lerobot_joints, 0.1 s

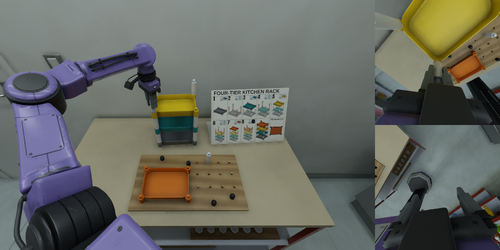R joints 165 -15 -52 100 52 -99 -23, 372 -454 475, 0 0 -100, 0 -100 0, 94. L joints 148 67 25 79 -37 -102 20, 493 538 293, 0 0 -100, -20 -98 0, 21. Torso joints 833. Base. Head 38 44. Camera 115 50 734, 57 44 -69, 61 -79 0
{"right_j1.pos": 164.8, "right_j2.pos": -15.4, "right_j3.pos": -51.8, "right_j4.pos": 100.4, "right_j5.pos": 52.0, "right_j6.pos": -99.2, "right_j7.pos": -22.7, "right_grip.pos": 100, "left_j1.pos": 148.0, "left_j2.pos": 66.8, "left_j3.pos": 24.9, "left_j4.pos": 79.3, "left_j5.pos": -37.2, "left_j6.pos": -102.4, "left_j7.pos": 19.6, "left_grip.pos": 22, "t1.pos": 833.2, "forward.pos": 0.0, "left.pos": 0.0, "turn_left.pos": 0.0, "pan.pos": 37.6, "tilt.pos": 43.6}

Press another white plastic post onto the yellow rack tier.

{"right_j1.pos": 164.5, "right_j2.pos": -15.5, "right_j3.pos": -51.5, "right_j4.pos": 100.1, "right_j5.pos": 52.2, "right_j6.pos": -99.4, "right_j7.pos": -22.2, "right_grip.pos": 100, "left_j1.pos": 145.7, "left_j2.pos": 66.6, "left_j3.pos": 25.1, "left_j4.pos": 78.4, "left_j5.pos": -37.9, "left_j6.pos": -100.1, "left_j7.pos": 18.0, "left_grip.pos": 0, "t1.pos": 833.0, "forward.pos": -0.1, "left.pos": -0.1, "turn_left.pos": 0.0, "pan.pos": 37.5, "tilt.pos": 43.6}
